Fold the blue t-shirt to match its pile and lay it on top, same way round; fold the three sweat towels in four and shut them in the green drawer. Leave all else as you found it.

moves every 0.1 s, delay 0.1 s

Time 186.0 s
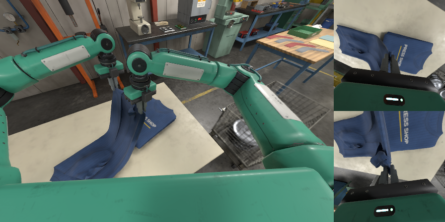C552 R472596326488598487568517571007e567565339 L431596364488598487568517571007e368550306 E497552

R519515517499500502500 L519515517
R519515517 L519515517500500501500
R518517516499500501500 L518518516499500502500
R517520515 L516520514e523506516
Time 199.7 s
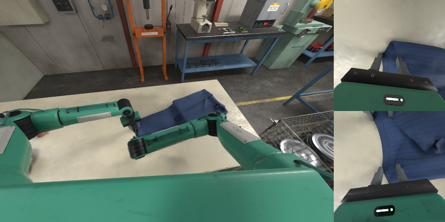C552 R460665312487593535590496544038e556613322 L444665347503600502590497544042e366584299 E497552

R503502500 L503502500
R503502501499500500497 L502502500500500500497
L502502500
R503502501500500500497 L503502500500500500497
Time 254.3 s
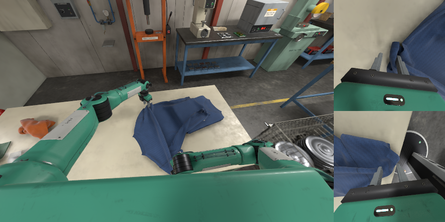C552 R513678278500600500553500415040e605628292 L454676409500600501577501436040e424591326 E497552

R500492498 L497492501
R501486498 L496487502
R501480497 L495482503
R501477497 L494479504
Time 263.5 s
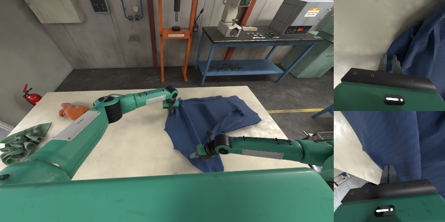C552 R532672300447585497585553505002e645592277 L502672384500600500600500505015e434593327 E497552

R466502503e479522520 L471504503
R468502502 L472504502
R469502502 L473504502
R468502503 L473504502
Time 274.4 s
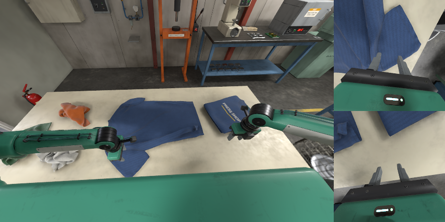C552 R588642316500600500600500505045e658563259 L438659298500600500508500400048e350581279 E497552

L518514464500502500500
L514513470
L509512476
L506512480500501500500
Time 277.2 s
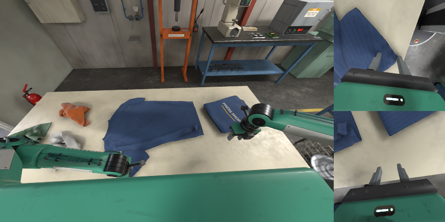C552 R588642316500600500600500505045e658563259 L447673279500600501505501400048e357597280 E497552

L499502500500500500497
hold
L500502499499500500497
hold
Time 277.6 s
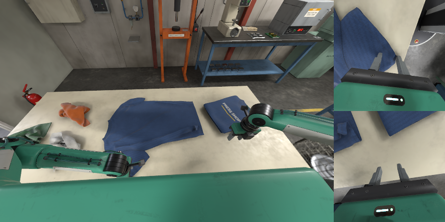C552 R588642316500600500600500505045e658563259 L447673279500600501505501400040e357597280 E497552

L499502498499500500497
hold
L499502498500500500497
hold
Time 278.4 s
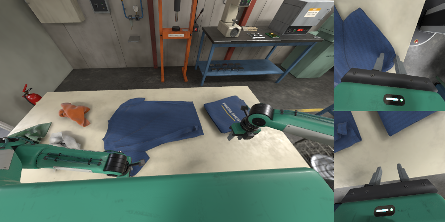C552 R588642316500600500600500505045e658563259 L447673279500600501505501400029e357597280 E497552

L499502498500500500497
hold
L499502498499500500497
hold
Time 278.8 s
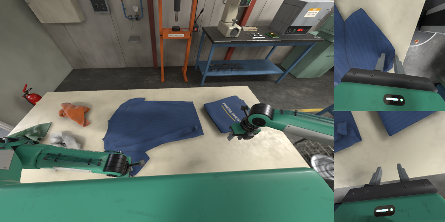C552 R588642316500600500600500505045e658563259 L447673279500600501505501400023e357597280 E497552

L499502499499500500497
hold
L499502498500500500497
hold
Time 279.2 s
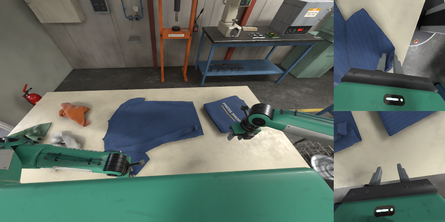C552 R588642316500600500600500505045e658563259 L447673279500600500505500400018e357597280 E497552

L499502498499500500497
hold
L499502499500500500497
hold
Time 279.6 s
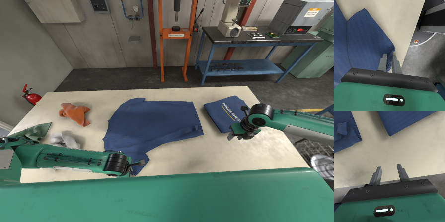C552 R588642316500600500600500505045e658563259 L447673279500600500505500400012e357597280 E497552

L499502498499500500497
hold
L499502499500500500497
hold
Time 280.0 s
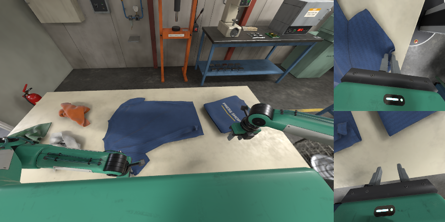C552 R588642316500600500600500505045e658563259 L447673279500600500505500400004e357597280 E497552

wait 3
L499502500
L499502501
hold
L499502502
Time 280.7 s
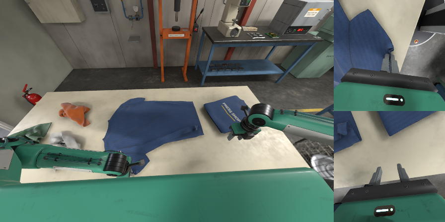C552 R588642316500600500600500505045e658563259 L447673279500600500505500400004e357597280 E497552

hold
L499502502
hold
L498502501
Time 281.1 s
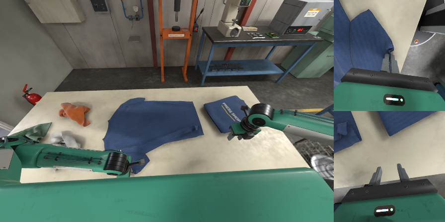C552 R588642316500600500600500505045e658563259 L447673280500600500505500400004e357597280 E497552

L498502502
L499502502
L499502501
L499502501
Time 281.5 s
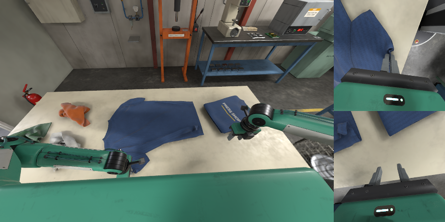C552 R588642316500600500600500505045e658563259 L447673281500600500505500400004e357597280 E497552

L499502501
L499502501
L499502502
hold
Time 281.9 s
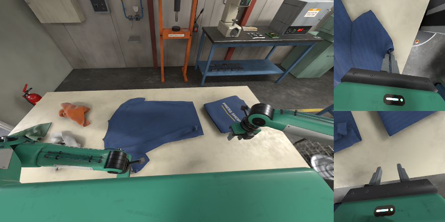C552 R588642316500600500600500505045e658563259 L447673282500600500505500400004e357596281 E497552

L499502501
L499502501
L499502502
L499502502
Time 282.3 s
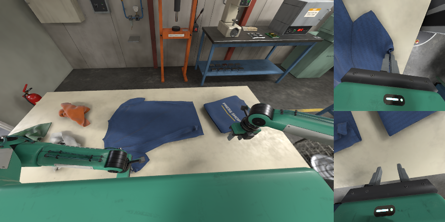C552 R588642316500600500600500505045e658563259 L447673282500600500505500400004e357596281 E497552

hold
L499502501
L499502502
L499502502
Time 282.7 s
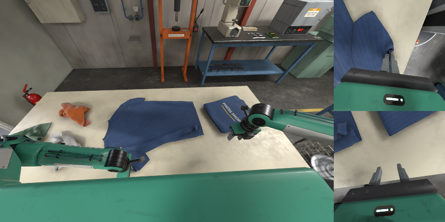C552 R588642316500600500600500505045e658563259 L447673283500600500505500400004e357596281 E497552

hold
hold
hold
L499502500500500500497
hold
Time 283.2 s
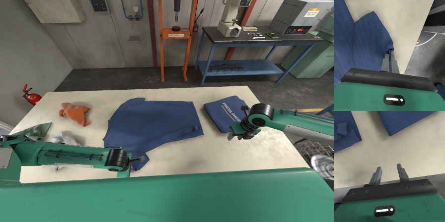C552 R588642316500600500600500505045e658563259 L447673284500600500505500400004e357596281 E497552

hold
L499502500500500500504
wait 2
L498491507
L496479514
L496474516
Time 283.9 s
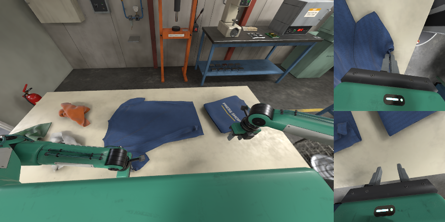C552 R588642316500600500600500505045e658563259 L447672285500600500505500400004e357595281 E497552

L497473515
L497473514497500500500
L496473514494500500500e498479509
L496473514493500500500e498479509
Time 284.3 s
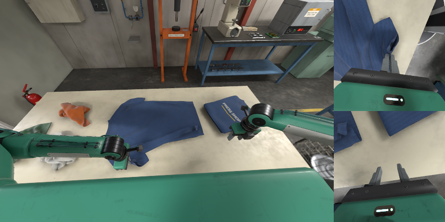C552 R588642316500600500600500505045e658563259 L445660292501600498505498400004e354587283 E497552

L496474515493500500500e499482507
L496476517494500500500e499485506
L495478519495500500500e500486506
L495481521496500500500e500487506
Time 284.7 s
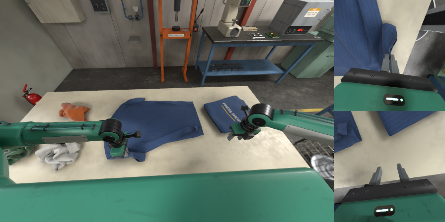C552 R588642316500600500600500505045e658563259 L444649299501599488505488401004e354579286 E497552

L495482523496500500500
L495484524496500500500
L494487525496500500500
L494489526496500500500
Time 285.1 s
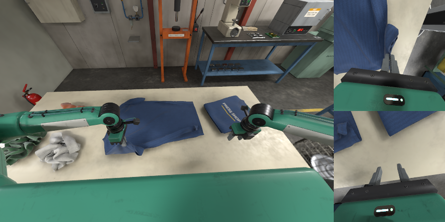C552 R588642316500600500600500505045e658563259 L442641309501598482505482402004e354574289 E497552

L494491527496500500500
L494495528496500500500
L494499528496500500500
L494502528496500499500
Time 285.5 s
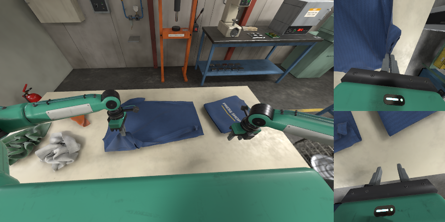C552 R588642315500600500600500505045e658563259 L439637321501597475505475403004e356572293 E497552

L493504527496500500500e509498512
L493508526496500500500
L494511526496500500500
L495513525496500500500
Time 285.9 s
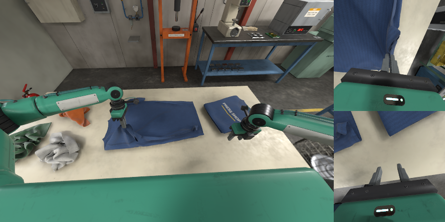C552 R588642315500600500600500505045e658563259 L436639334502595468505468405004e361572298 E497552

L495515524497500500500
L495518522497500500500
L495520519496500500500
L495522518496500500500
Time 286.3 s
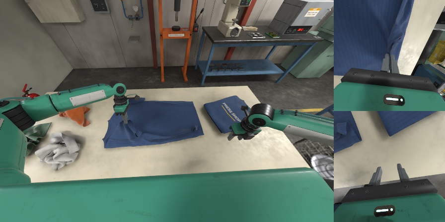C552 R588642315500600500600500505045e658563259 L434646345502593462505462407004e367576303 E497552

L495523518497500500500
L496523516497500500500
L497525514496500500500
L497526512496500500500e521512512
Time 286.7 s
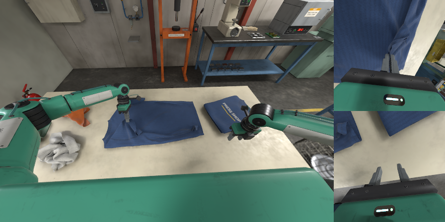C552 R588642315500600500600500505045e658563258 L432656354502590457505456410004e374581308 E497552

L497524511497500500500
L498515507
hold
hold
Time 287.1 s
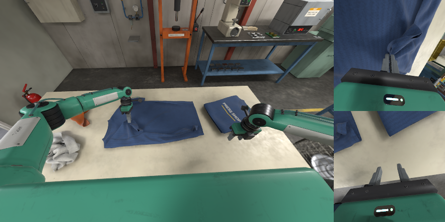C552 R588642315500600500600500505045e658563258 L431665358502588452505452413004e381586311 E497552

hold
L499499499
hold
hold
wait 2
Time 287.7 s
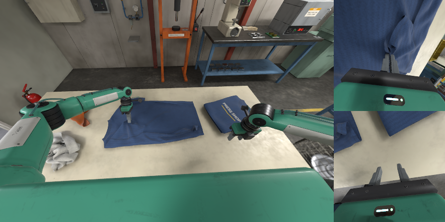C552 R588642315500600500600500505045e658563258 L431665359502588452505452412004e381586311 E497552

hold
L497501502
L495502506
L495503507
L495503506
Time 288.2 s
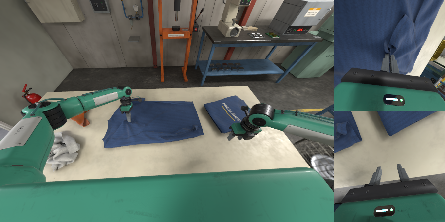C552 R588642315500600500600500505045e658563258 L430666361503588452505452412004e382586312 E497552

L495502506
L495502505
L497501503
hold
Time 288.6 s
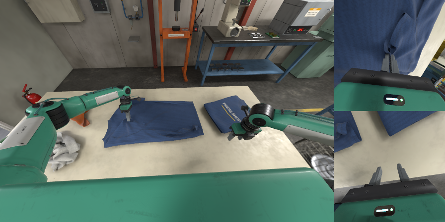C552 R588642315500600500600500505045e658563258 L428668363503588452505452412004e384587313 E497552

hold
hold
L499499499500500500531
L499499500
R499499500 L499498501
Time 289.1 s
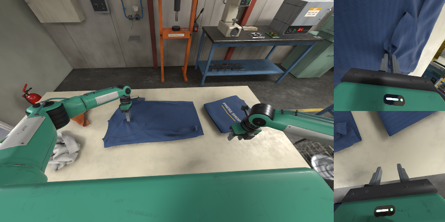C552 R588642315500600500600500505045e658563258 L428667364502588452505452412020e384587313 E497552

hold
R499499500500499500500 L499497501
R498499502500497500500 L499495502501500500500
R494499509501491500500 L499491506503500500500
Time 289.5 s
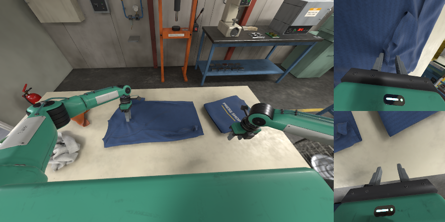C552 R588642316500600500600500507045e658563259 L428667364502588452505452412035e384587313 E497552

R490499515501486500500 L499486511505500500500
R488499518500483500500 L499484513506500500500
R488499519500482500500 L499485512506500500500
R488501521500482499500e491509527 L500488511506500500500
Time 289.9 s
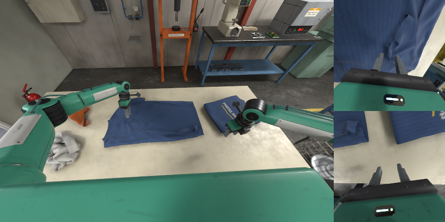C552 R584642323500600500596501528045e656567265 L428661369502591459505459409035e383584314 E497552

R486503523500482500500 L501492509506500500500
R485504524501482500500 L501495507506500500500
R486505523501482500500 L501496507506500500500
R486505523500482500500 L501495507506500500500
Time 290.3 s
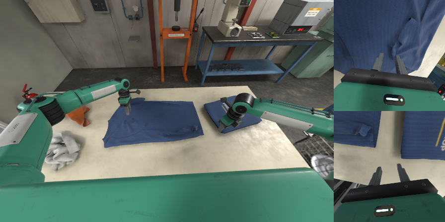C552 R578644333500600500584500554045e652572276 L429658374502595468505468406035e382581314 E497552

R486506523500482500500 L501495507506500501500
R486506523501481499500 L501496507506500501500e501494503
R486505523501482499500 L502496507505500500500
R486504524500482500500 L502495507506500500500
